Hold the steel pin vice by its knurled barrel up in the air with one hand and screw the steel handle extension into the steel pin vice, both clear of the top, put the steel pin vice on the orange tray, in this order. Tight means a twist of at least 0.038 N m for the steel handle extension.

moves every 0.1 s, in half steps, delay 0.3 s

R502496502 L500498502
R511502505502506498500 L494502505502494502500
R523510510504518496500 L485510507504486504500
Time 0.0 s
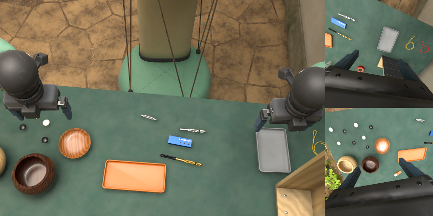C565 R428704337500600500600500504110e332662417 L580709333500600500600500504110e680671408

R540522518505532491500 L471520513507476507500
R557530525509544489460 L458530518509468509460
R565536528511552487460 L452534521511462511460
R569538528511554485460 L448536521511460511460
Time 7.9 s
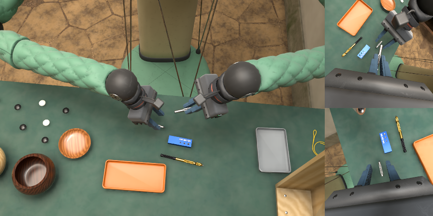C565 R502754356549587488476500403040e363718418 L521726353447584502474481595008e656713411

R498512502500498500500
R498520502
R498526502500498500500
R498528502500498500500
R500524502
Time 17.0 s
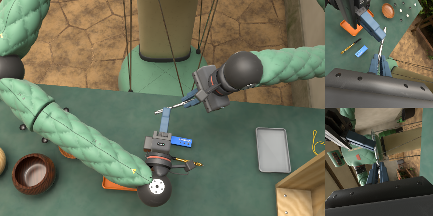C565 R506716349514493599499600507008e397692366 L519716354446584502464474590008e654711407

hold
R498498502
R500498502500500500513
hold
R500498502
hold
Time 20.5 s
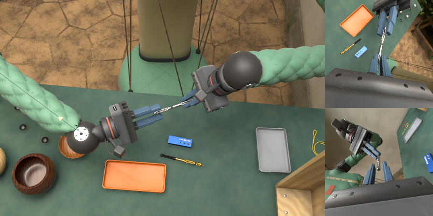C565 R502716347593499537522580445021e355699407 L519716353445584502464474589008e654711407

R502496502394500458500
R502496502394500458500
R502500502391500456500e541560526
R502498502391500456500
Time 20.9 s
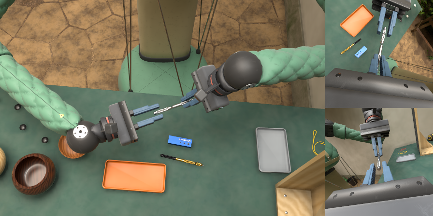C565 R502716347593499536536509407021e359711414 L519716354445584502463474589008e654711407

R502496502391500456500
R502498504402500459500e544552522
R502498504435500474500
R500498502
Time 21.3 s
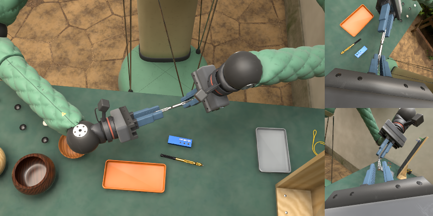C565 R502716347593500537527432432021e366723420 L519716354445584502463474589008e654711407

R500496502496500498500
hold
hold
hold
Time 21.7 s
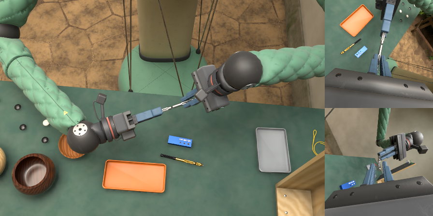C565 R502716347593500537511405471021e371729424 L519716354445584502464474589008e654711407

hold
R502498502
hold
hold
hold
R500496502500500500486
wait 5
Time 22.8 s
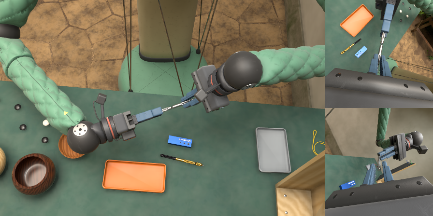C565 R503716347593499537511405471021e371729424 L519716354445584502463474589008e654711407

R502498504523500510500
R502498504565500526500
R502498502594500539500
R500498502607498544500e466446461
R500498502609498544500
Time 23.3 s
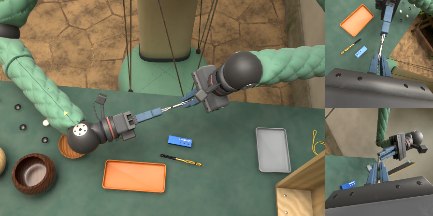C565 R503716347593499537513407466008e371729424 L519716354446584502464474589008e654711407

R500498504609500544500
R502496504609500544500e474444462
R502496504607498544500
R502498502605498544500
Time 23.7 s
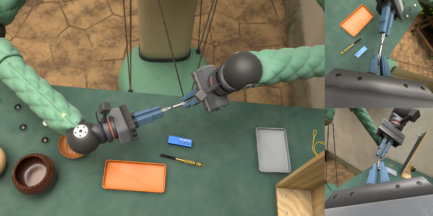C565 R503716347593499537533459415008e364718418 L519716354446584502463474589008e654711407

R502498504607498544500
R500498504609498546500
R500498504607498544500e488444461
R502496502607500546500
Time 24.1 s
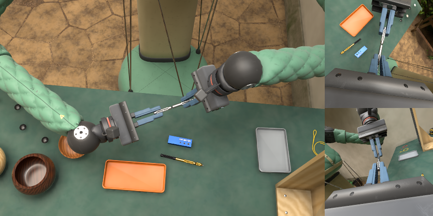C565 R503716347593499537534540415008e358707411 L519716354446584502464474590008e654711407

R502496502607498544500
R502498504609498544500
R502498504609498544500
R500496504609498546500e498444460
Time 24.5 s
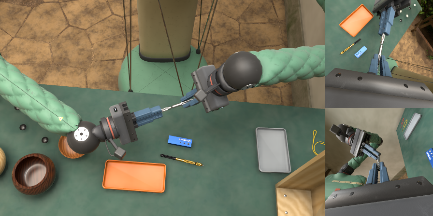C565 R503716347593499536513595471008e354695405 L519716354445584502464474590008e654711407

R502496502609498546500
R502496502609498546500
R502498504609498544500
R502498504607498544500e509448463
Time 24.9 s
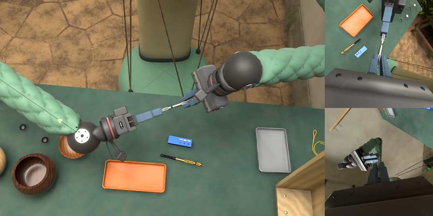C565 R503716347593499537483587546008e352685399 L519716354445584502464474590008e654711407

R500498504605498544500
R502496502607498544500
R502498502609498544500
R502496502609498546500e520444458
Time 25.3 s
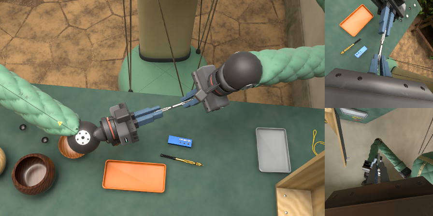C565 R503716347593498536465522591008e352674393 L519716354445584502464474590008e654711407

R502496502607498544500
R502496504607498544500
R500498504607498544500
R500498502607498544500e528442459
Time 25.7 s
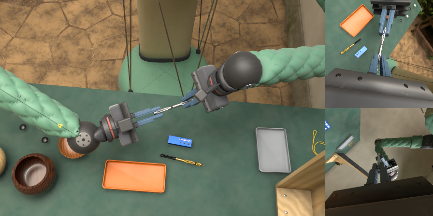C565 R503716347593499537470442575008e353663386 L519716354445584502463474589008e654711407

R502498502609498544500
R502496502607498544500
R502498502605498544500
R500498502586500536510e537452464
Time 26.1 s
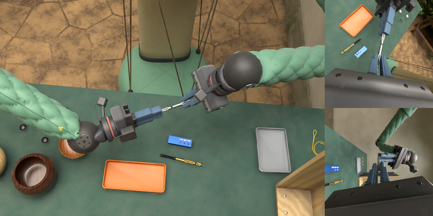C565 R503716347593499537495401510008e357651380 L518716354445584502464474589008e654711407

R500498504542500518500
R500498504513500507500
hold
R500496502500500500500
